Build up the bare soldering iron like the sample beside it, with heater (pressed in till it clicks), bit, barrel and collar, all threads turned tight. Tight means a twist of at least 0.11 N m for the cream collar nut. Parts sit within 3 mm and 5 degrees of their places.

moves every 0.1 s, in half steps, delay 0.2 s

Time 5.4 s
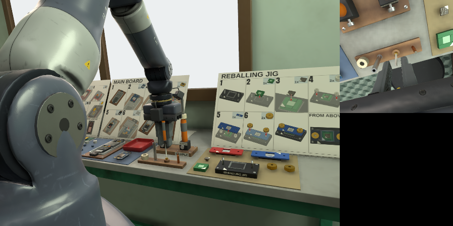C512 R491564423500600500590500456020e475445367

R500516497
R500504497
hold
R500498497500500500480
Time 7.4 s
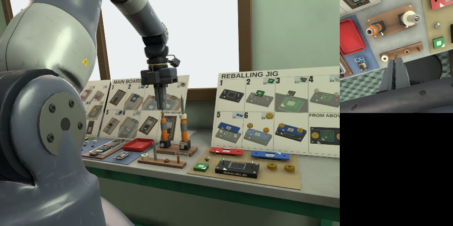C512 R490533441500600499590500456003e472443365

R498514552
R499522524
R500516506
R500504500
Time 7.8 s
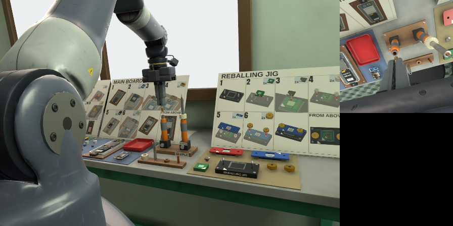C512 R489535453500600499590500456003e473451374

hold
R500498497
hold
R500502497
R500506497
R500510497
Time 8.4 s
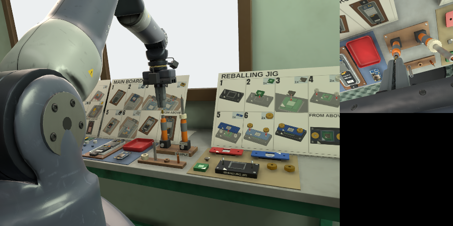C512 R489536454500600500590500456003e473452375

R500510497
R500512497
R500514497
R500512497
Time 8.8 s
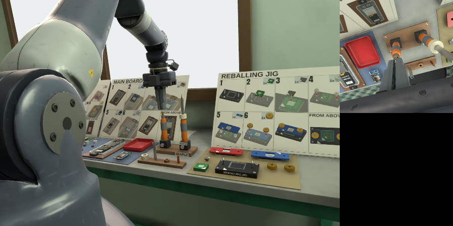C512 R489539454500600499590500456003e473453376

R500512497
R500516497
R500520497
hold
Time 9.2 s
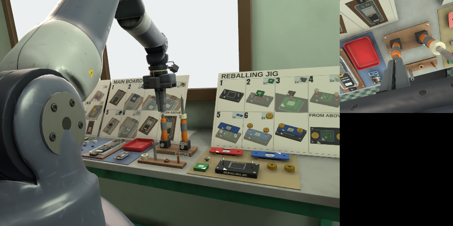C512 R489540454500600500590500456003e473453376

hold
R500512497
R500506497
R500500497
R500494497
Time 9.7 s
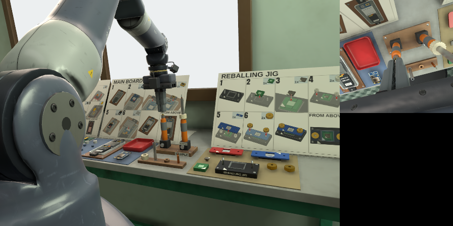C512 R489540454500600500590500456003e473453376

hold
hold
R500492497500500500517
hold
hold
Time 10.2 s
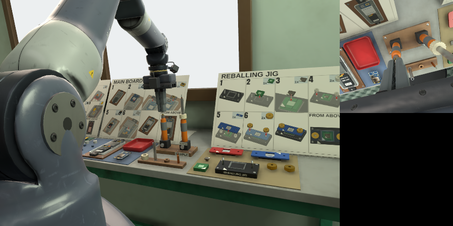C512 R489540454500600500590500456003e473453376

hold
hold
hold
R494498489
R489496472
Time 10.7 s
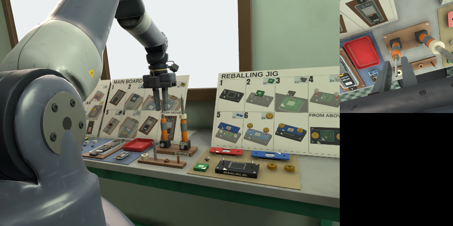C512 R489539454500600499590500456020e473453376

R490494448501500499503
R499498422
R517506410
R537516407
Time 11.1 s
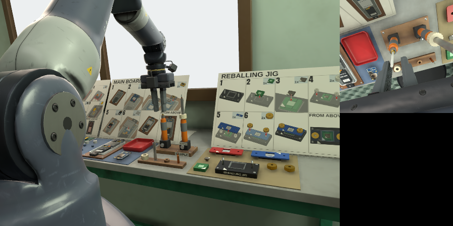C512 R487539446501600500590499456023e472445368

R548532410499500501500
R547546417
R538562434
R527572453
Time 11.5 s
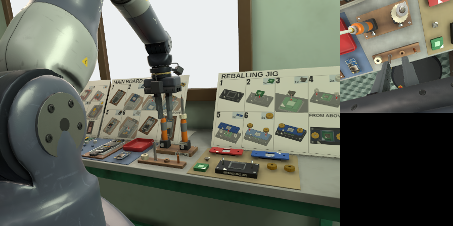C512 R495545427500600500590500456023e475439359

R514568472
R506552486
R503530494
R501512499
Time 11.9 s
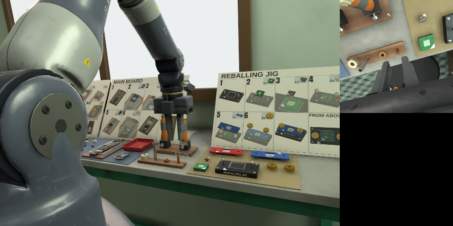C512 R500559418500600500590500456023e479442362

hold
hold
hold
R499510499
R499526499
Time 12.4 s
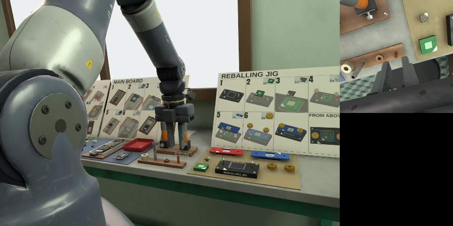C512 R500562418500600499590500456023e480443363

R500536497
R500538497
R500532497
R500524497
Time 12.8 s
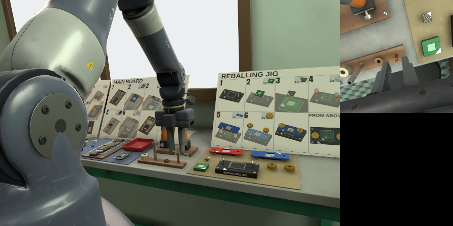C512 R500568418500600499590500456023e481446367

R500512497
hold
hold
R501498499500500500477
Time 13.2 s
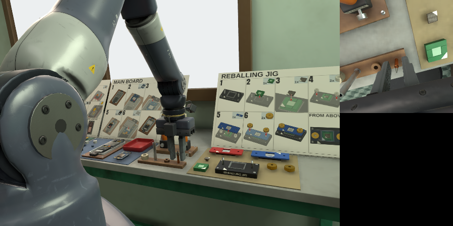C512 R500573418500600499590500456023e482448369

hold
hold
hold
hold
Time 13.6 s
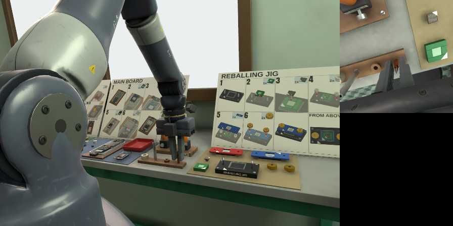C512 R500573418500600499590500456007e482448369

hold
R499496499
R499482499
R500464497
R500438497
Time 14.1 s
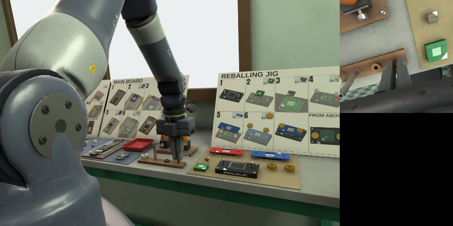C512 R500571418500600499590500456006e481448368

R501420499
R501406499
R500400500
R497398503
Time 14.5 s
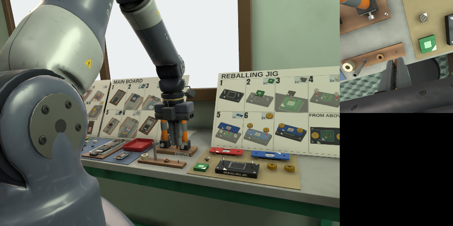C512 R500555418500600500590500456006e478440360

R496402510
R493404524
R487412541
R481430561
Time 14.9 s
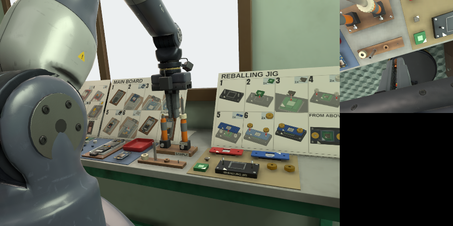C512 R499534421500600500590500456006e475434352

R476450575
R473470586
R471486590
R473498586
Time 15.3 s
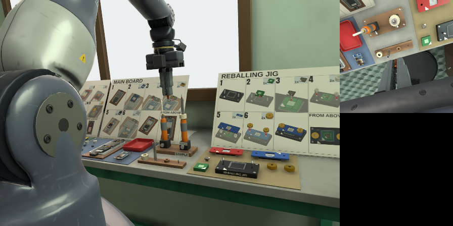C512 R494522437500600499590499456006e473439360

R474506576
R484516549503500500500
R494522520
R499514504
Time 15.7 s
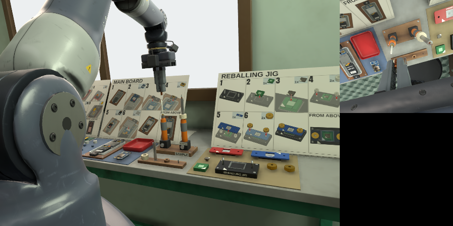C512 R489523453500600499590499456006e472449372

hold
hold
hold
R500502497
R500506497
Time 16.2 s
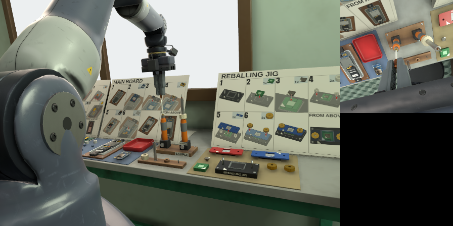C512 R489525454500600500590500456006e472450373

R500512497
R500512497
R499508496
hold
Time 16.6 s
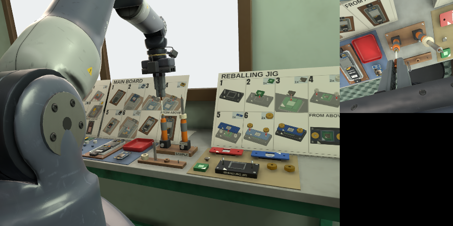C512 R489527454500600500590500456006e472450373

hold
hold
R501506499
R501514499
R500518497
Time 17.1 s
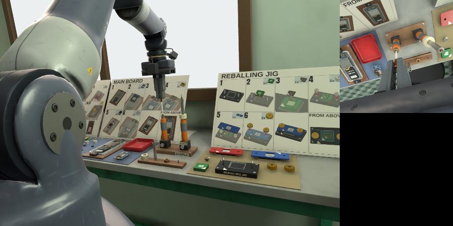C512 R489528454500600500590500456006e472450373

R500514497
R500510497
R500506497500500500516
hold
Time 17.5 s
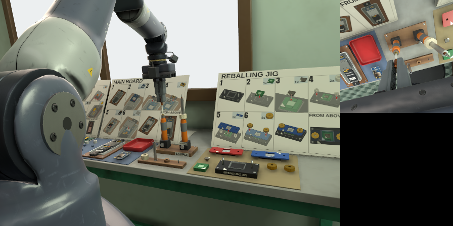C512 R489532454500600500590500456006e473451374

hold
hold
R499498496
R493496484
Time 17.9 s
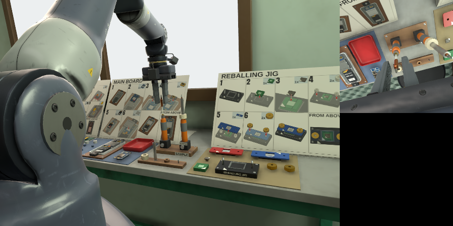C512 R489533454500600500590500456022e473451374

R486494469500500500503
R479494445
R476502428
R479520419
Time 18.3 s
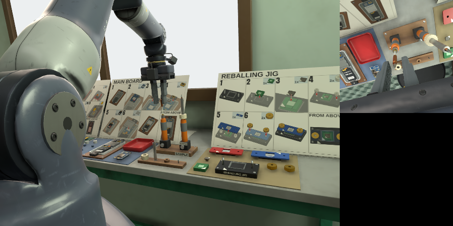C512 R487532450500600500590500456025e471446369

R482538419
R488558431
R490570445
R493574465
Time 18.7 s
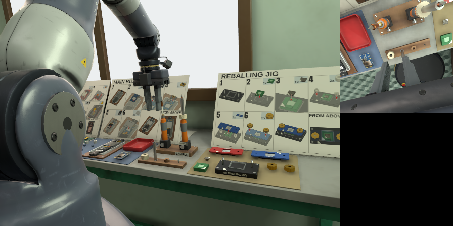C512 R482538433500600500590500456025e469439361

R496568482
R500552492
R501534496
R501516499
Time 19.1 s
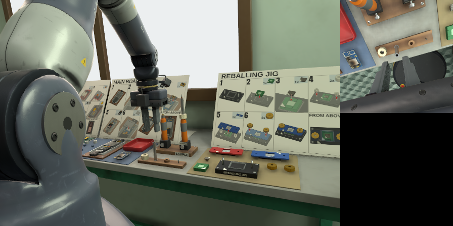C512 R481554427500600499590500456025e469442364

hold
hold
hold
R500510497
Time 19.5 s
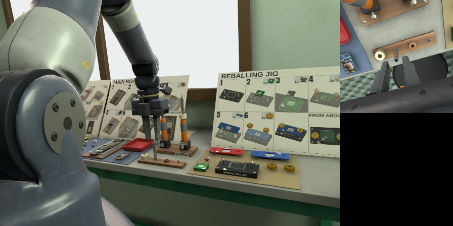C512 R481557427500600500590500456025e470443365

R501524499
R501536499
R500538497
R500532497
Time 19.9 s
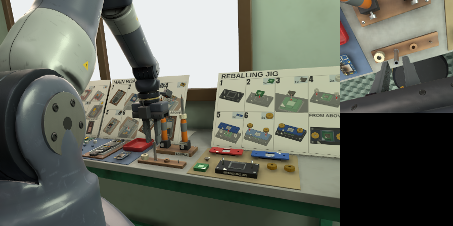C512 R481562427500600499590500456025e470445368

R500524497
R500512497
hold
hold
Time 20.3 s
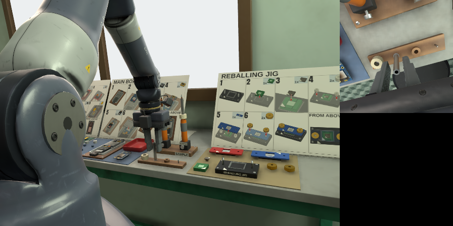C512 R481568427500600499590500456025e471447370

R500498500500500500475
hold
hold
hold
hold
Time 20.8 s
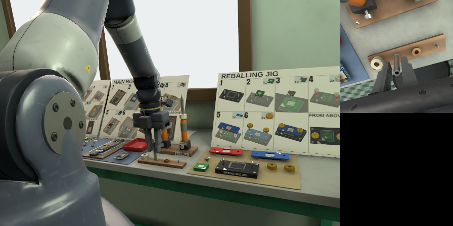C512 R481568427500600499590500456011e471447371

hold
R500496497
R500480497
R500458497
R501432499
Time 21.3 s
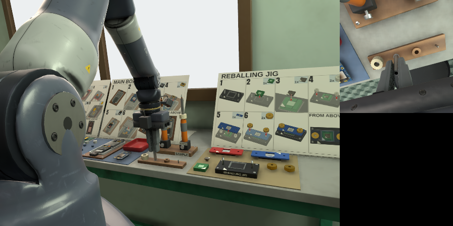C512 R481567427500600499590500456010e471447370

R501410499
R501394499
R499392499
R500390500
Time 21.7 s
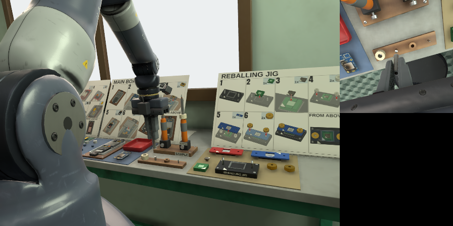C512 R481551427500600500590500456010e469439361

R503392506
R508394520
R513402538
R517424562
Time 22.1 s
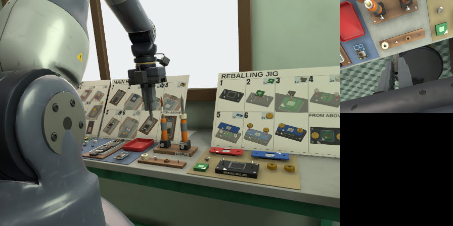C512 R482528428500600500590500456010e467434353

R524446584
R527474589
R527494584
R518514558
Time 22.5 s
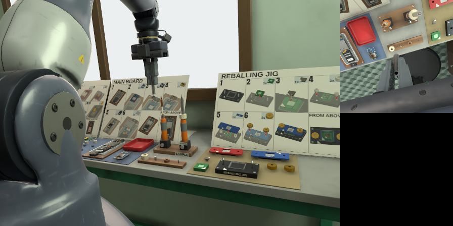C512 R486512443500600499590500456010e470441364

R508524528
R503516508
R500506500
hold
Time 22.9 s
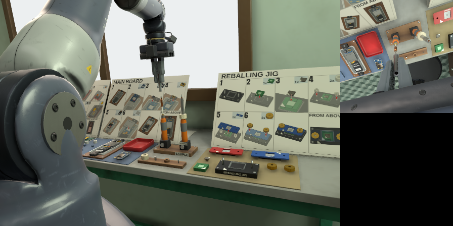C512 R489515454500600499590500456010e472449372

hold
R500504497
R499510496
R499518496
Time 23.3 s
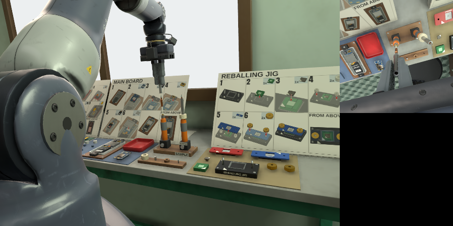C512 R489516454500600499590500456010e472449372

R500528497
R500540497
R501546499
R500546497
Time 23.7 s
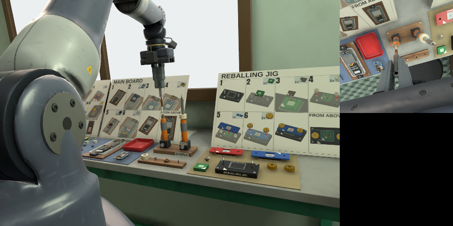C512 R489521454500600499590500456010e472450373

R500542497
R500536497
R501526499
R500518497
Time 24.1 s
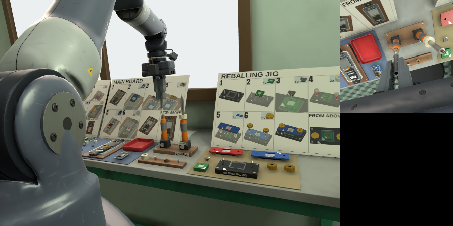C512 R489531454500600499590500456010e473451374

R500512497
R500508497
R500506497
hold
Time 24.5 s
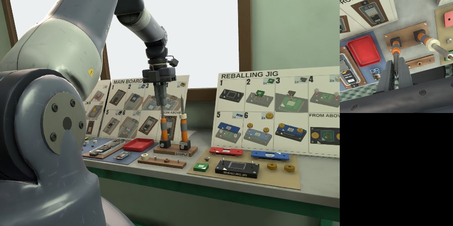C512 R489535454500600499590500456010e473452375

hold
R500500497501500501516
hold
R500498497500500500500
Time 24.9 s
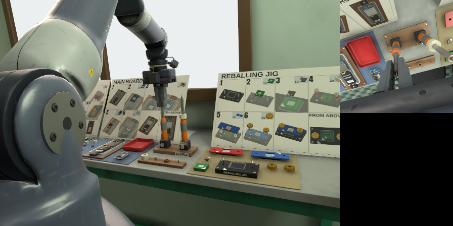C512 R489536454500600500590500456012e473452375

hold
R499498496
R492496480
R482494462500500500513
